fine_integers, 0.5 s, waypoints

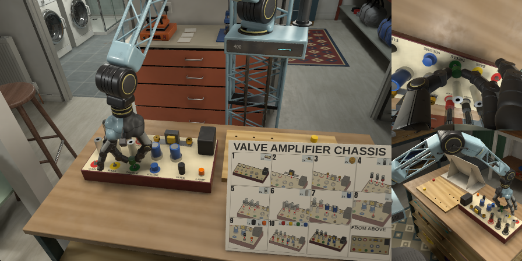R 823 -280 106, 2 -5 -100, 42 -91 5, 17, tips 0 -22 175, 30 95 176, 0 19 177, -30 95 176. Base. Camera 1363 160 708, -74 -29 -61, -33 94 -5
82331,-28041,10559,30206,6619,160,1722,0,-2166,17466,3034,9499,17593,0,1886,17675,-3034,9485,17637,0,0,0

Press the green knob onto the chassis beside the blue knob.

82182,-27901,10288,30274,6635,75,273,0,774,16023,3034,9463,17609,0,-2536,15165,-3034,9476,17645,-15,0,3
